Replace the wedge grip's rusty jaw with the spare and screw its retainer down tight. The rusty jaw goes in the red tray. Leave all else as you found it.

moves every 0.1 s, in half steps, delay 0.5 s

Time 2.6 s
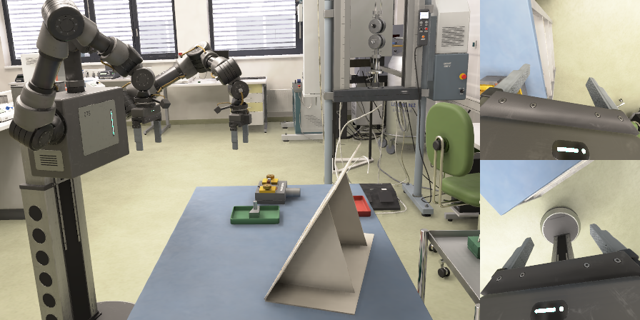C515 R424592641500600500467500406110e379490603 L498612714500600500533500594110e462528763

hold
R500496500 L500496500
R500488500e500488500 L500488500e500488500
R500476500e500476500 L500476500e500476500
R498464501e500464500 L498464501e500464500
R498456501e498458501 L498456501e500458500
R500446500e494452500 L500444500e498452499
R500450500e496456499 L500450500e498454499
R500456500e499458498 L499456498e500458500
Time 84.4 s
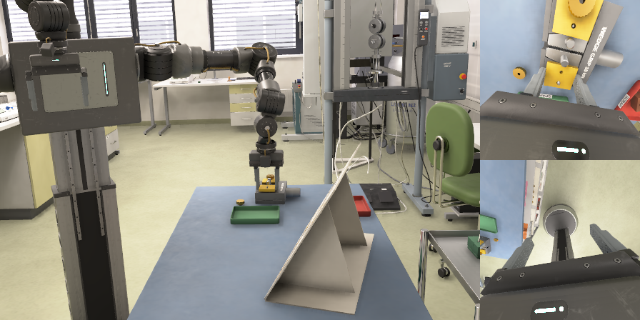C515 R389546553500600500410500457110e330444558 L520635646500600500599500484054e520530696

hold
L500502500500498500513
hold
hold
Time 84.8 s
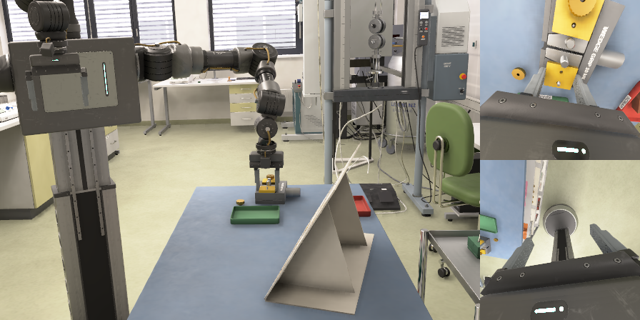C515 R389546553500600500410500457110e330444558 L520636646500600500599500484054e520530695

L500500500
L500488500
L500470500
L489460499500496500495
L474462495500486500500
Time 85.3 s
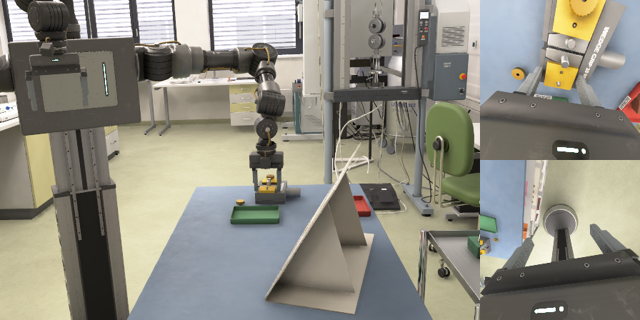C515 R389546553500600500410500457110e330444558 L520636646500600500599500485067e520530695

L460472491500474500489
L450486488500468500500
L444496487500464500494
L442502488501464502500
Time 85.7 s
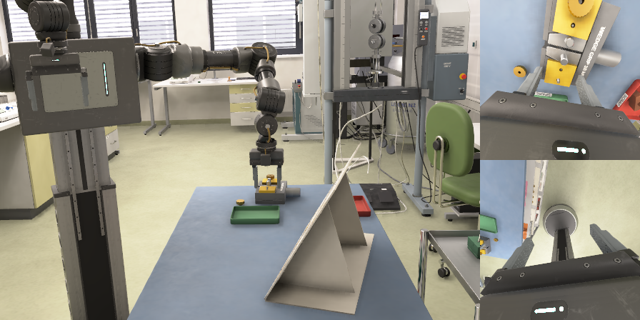C515 R389546553500600500410500457110e330444558 L519632646500600500599500486067e519529697

L443502490501464502495
L445504489500466500500
L453516491500472500500
L467536493500480500500
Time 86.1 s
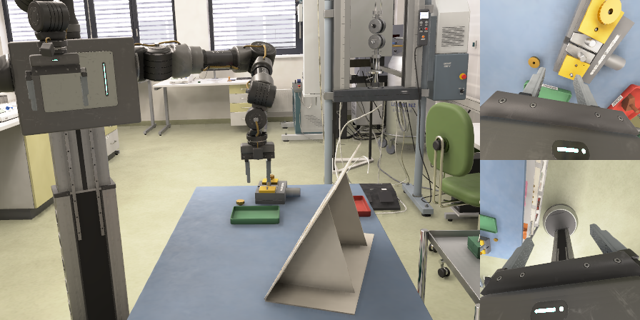C515 R389546553500600500410500457110e330444558 L510628644501600500600499508050e520529696

L482542495500488500500e511512467
L493536498
L502522499500498500497
L499510502
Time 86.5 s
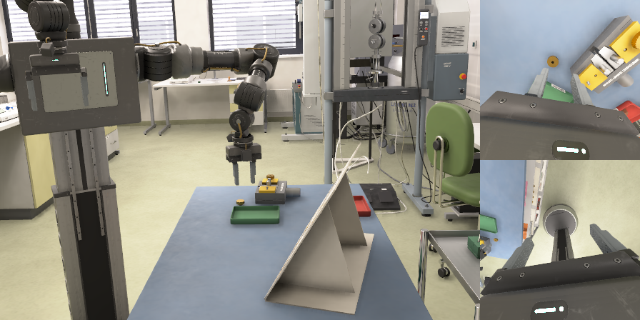C515 R389546553500600500410500457110e330444558 L500629642500600500596500529045e521531692

hold
hold
hold
hold
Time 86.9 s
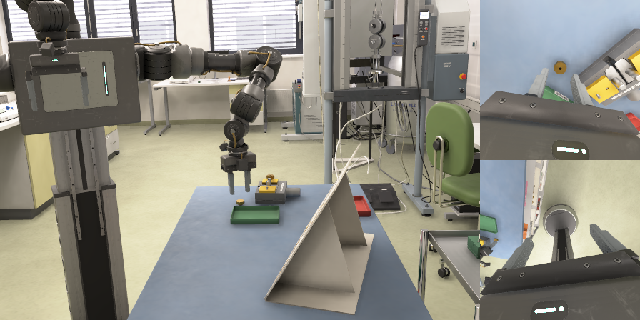C515 R389546553500600500410500457110e330444558 L497637641500600500593500536045e523534685

hold
L500512500
L500524500
L500534500
L500534500
L500528500
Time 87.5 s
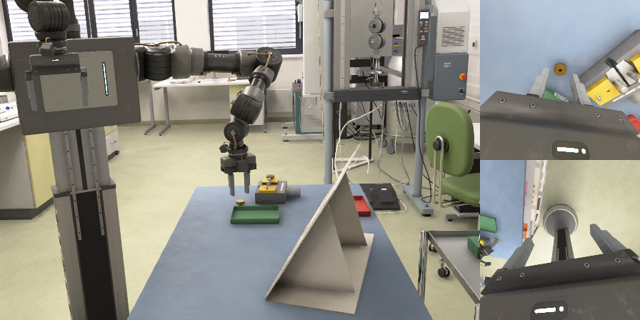C515 R389546553500600500410500457110e330444558 L496637641500600500593500536042e523534685

L498518501
L498510501
hold
hold
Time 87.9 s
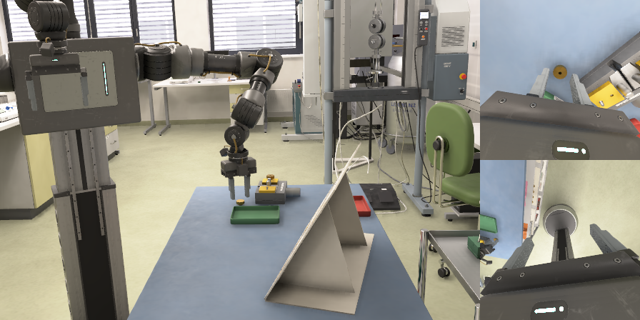C515 R388546553500600500410500457110e330444558 L496641641500600500593500537042e524535683

L500498500498500501460
hold
hold
hold
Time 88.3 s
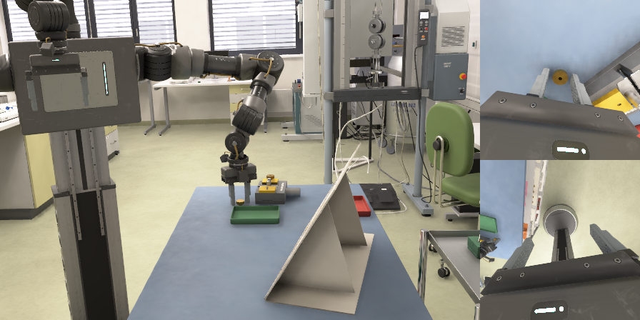C515 R389546553500600500410500457110e330444558 L496646641500600500593500536042e524537681

hold
hold
L500496500
L500482500
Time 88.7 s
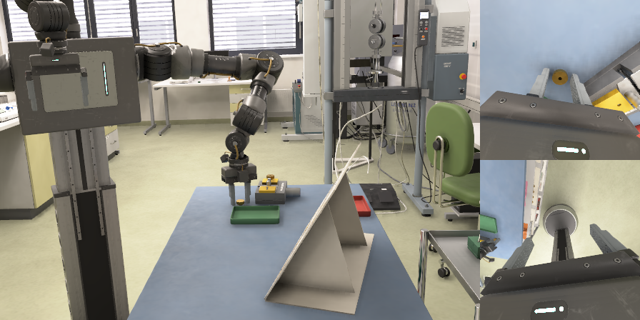C515 R389546553500600500410500457110e330444558 L497646641500600500593500537038e524537682

L500460500
L500434500
L502420499502498499500
L517432501502486499500
L537456504502474499500
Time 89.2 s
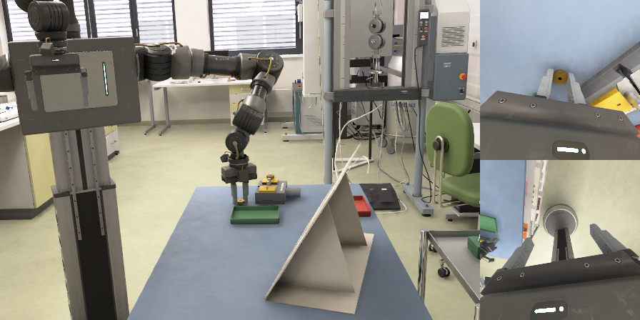C515 R389546553500600500410500457110e330444558 L497645641500600500593500536027e524537682

L547480505501466502500
L549494504501464502500
L549500504500464500500
L547500503499464498500
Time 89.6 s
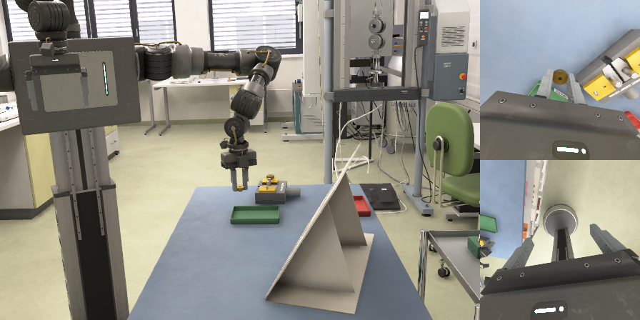C515 R388546553500600500410500457110e330444558 L497631641500600500593500538027e523533687

L545500503499466498500
L543498504500468500500
L537500504500474500500
L528502502499478498500
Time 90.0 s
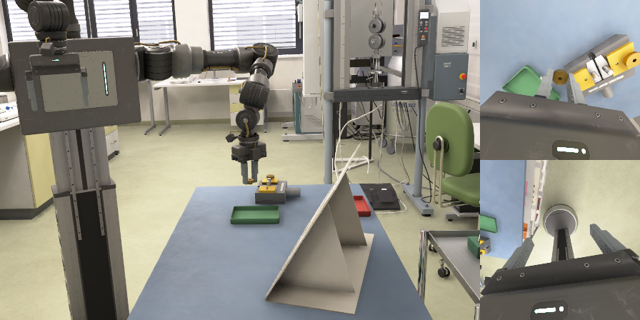C515 R389546553500600500410500457110e330444558 L508628642499600500579500562027e521529694

L517510501499486498500
L509514502500494500500
L502510501
hold
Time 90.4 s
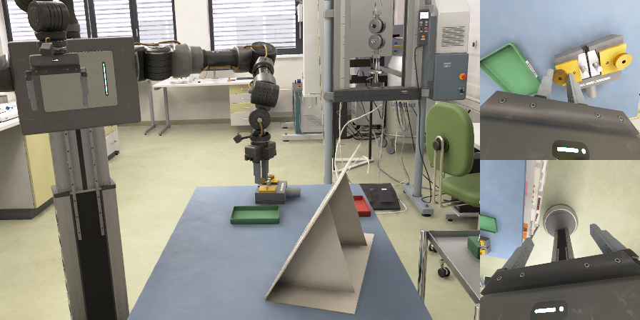C515 R388546553500600500410500457110e330444558 L517628643500600500563500578027e520529696

hold
L499504498
L499510498
L499512498
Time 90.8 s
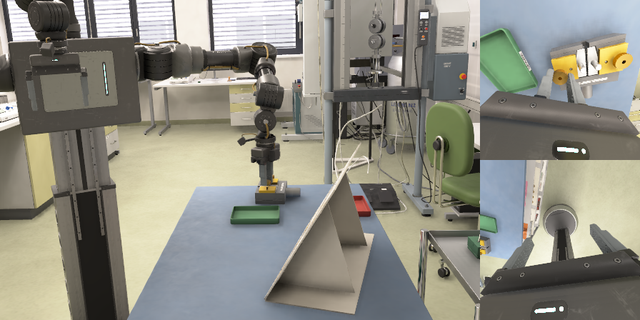C515 R389546553500600500410500457110e330444558 L519630643500600500557500582027e520529696

L500510500
L500508500
L500504500500506500500
L500502500500546500500
L499502498500588500500
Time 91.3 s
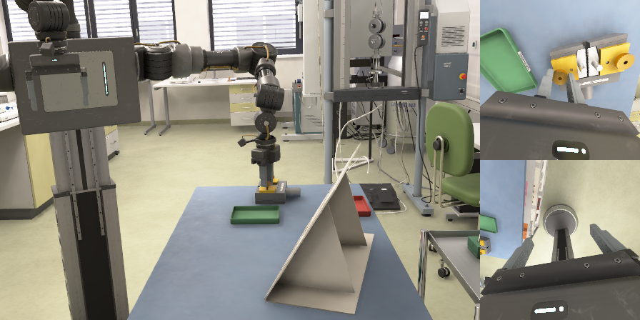C515 R389546553500600500410500457110e330444558 L520631643500600500558500582027e520529695

L499502498500610500500
L499502498500616500500
L499502498500618500500
L499502498500618500500
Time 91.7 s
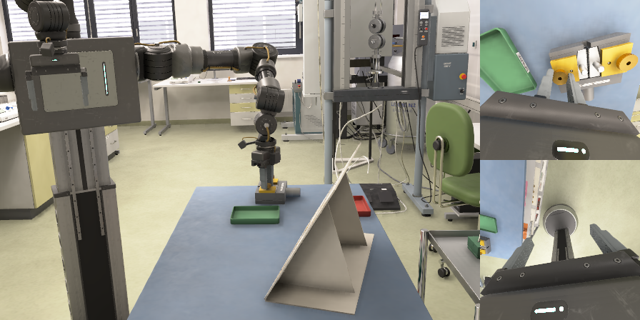C515 R388546553500600500410500457110e330444558 L520632643500600500559500581027e521530694

L499502498500616500500
L499502498500616500500
L498502499500616500500
L498502499500618500500
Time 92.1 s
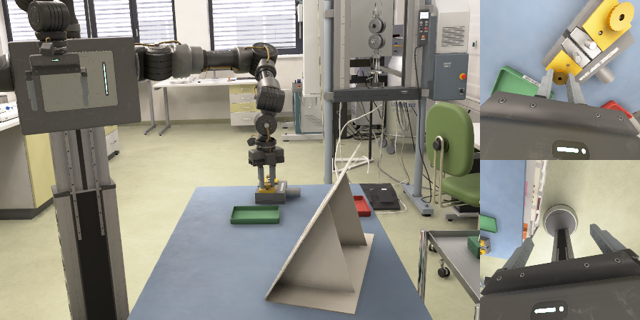C515 R389546553500600500410500457110e330444558 L520632643500600500599500513027e521530694

L498502499500616500500
L498502499500618500500
L498502499500616500500
L498502499500616500500
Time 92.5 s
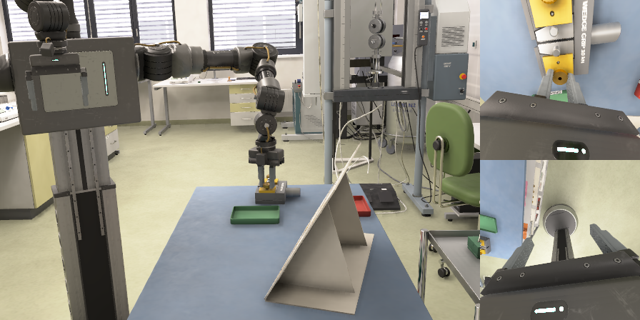C515 R388546553500600500410500457110e330444558 L520632643500600500576500435027e521530694

L498502499500616500500
L499502498500618500500
L499502498501616502500
L499502498501618502500
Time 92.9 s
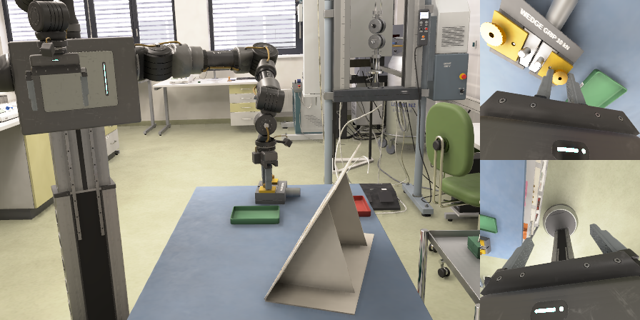C515 R389546553500600500410500457110e330444558 L520632643500600500503500400027e521530694

L499502498500618500500
L499502498500616500500
L498502499501618502500
L498502499501610502500
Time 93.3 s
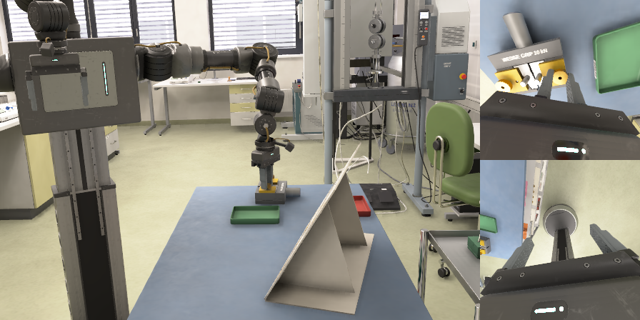C515 R388546553500600500410500457110e330444558 L520633643501600500429501430025e521530694

L498502499500572500500
hold
hold
hold
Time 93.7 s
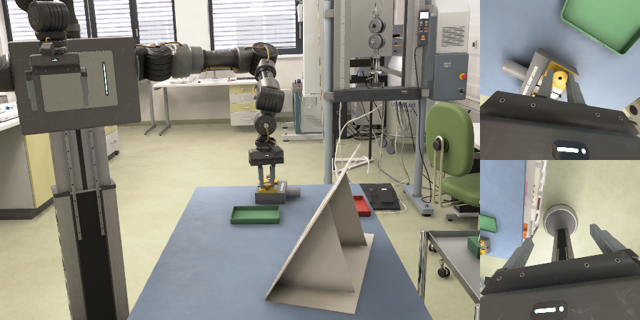C515 R389546553500600500410500457110e330444558 L520633643501600500400501496025e521530694

L500500500
hold
hold
hold
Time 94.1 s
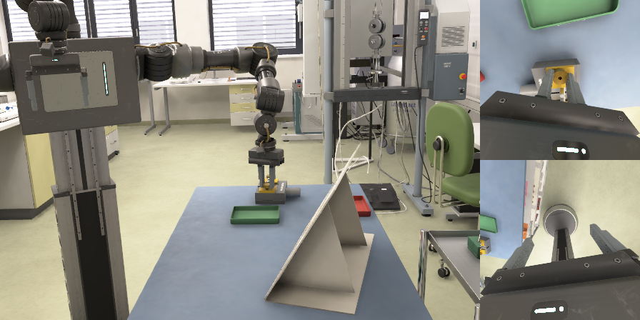C515 R389546553500600500410500457110e330444558 L520633643501600500411501546025e521529694

L500500500500500500511
hold
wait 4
L498500499500484500500
L498500499500440500500
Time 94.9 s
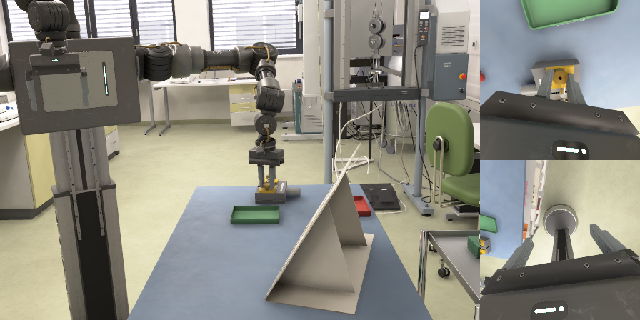C515 R389546553500600500410500457110e330444558 L520633643500600500411500546036e521529694

L498502499500402500500
L499502498500388500500
L499500498500386500500
L500500500500386500500
L500500500500384500500
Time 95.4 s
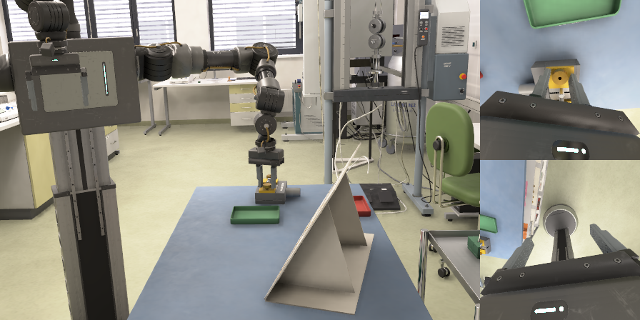C515 R389546553500600500410500457110e330444558 L520633643500600500404500529036e521530694

L500500500500384500500
L498498501500384500500
L498498501500384500500
L500498500500386500500
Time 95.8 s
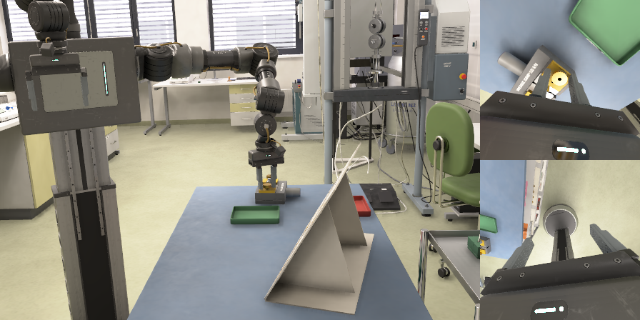C515 R389546553500600500410500457110e330444558 L520633643500600500413500451036e521530694

L500500500500384500500
L500500500500386500500
L500500500500384500500
L500500500500384500500
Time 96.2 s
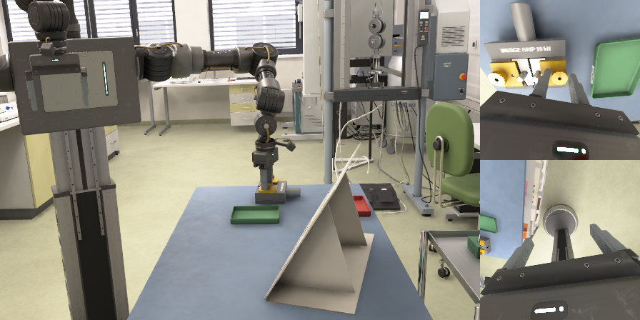C515 R389546553500600500410500457110e330444558 L519633643500600500479500402036e521530694

L500500500502384499500
L500498500502386499500
L499498498500384500500
L498500501500384500500
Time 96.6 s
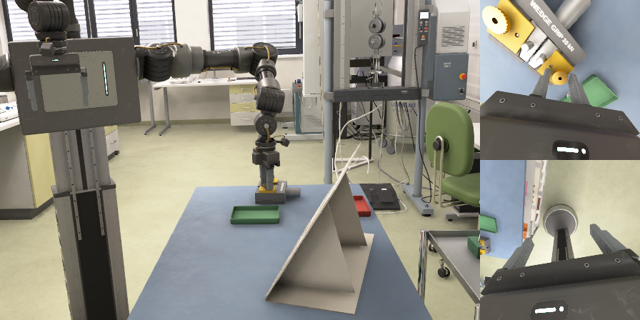C515 R389546553500600500410500457110e330444558 L520633643500600500558500419036e521529694

L498500501500386500500
L500500500500386500500
L500498500500384500500
L500498500500402500500
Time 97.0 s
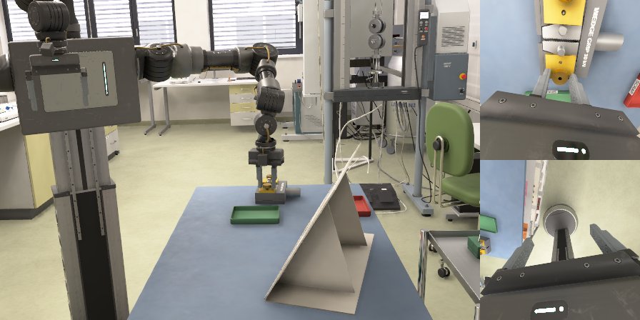C515 R389546553500600500410500457110e330444558 L520633643500600500599500489036e521530694

L500500500500444500500
hold
hold
L498500501500500500464
